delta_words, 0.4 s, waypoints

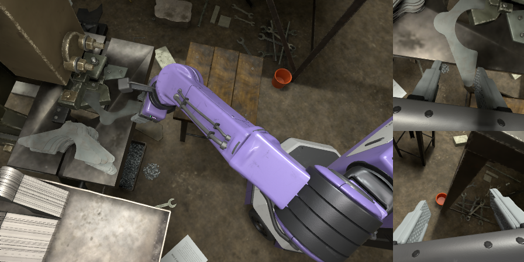R 781 645 763, -70 70 9, -24 -35 91, 94. L -94 644 271, -48 87 11, 20 0 98, 52. Camera 1339, 8 95 31, 100 -8 0

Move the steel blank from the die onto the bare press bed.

R right 0 L left 80 down 8 near 20 tipaway 0
